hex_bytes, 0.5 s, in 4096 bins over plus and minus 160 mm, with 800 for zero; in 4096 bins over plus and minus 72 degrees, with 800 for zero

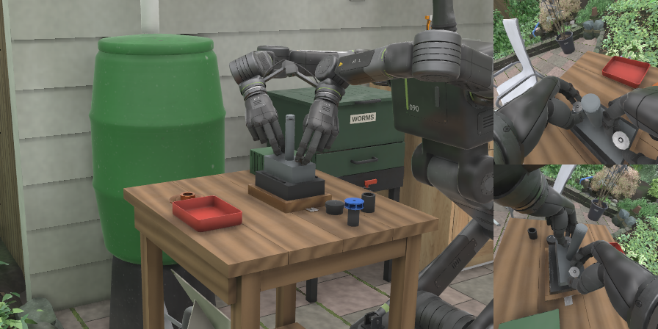R 83 399 1650, 35 94 0, 0 0 -100, 22, tips 14 28 124, 24 64 125, 7 66 125, -10 43 56, -22 42 51. L 132 399 1568, -34 94 0, 1 1 100, 22, tips 15 -28 124, 24 -65 125, 6 -67 126, -10 -43 56, -22 -42 51. Base. Camera 519, 0 26 97, 100 -1 0

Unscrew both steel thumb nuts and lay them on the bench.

8007EE8056B67F6BA4B4B80B7E08008008238008008108008027E884C8007EE8368017F48006A9805B99B208008208008007DC8018007EA7F480781A8427FF81E83D800800800
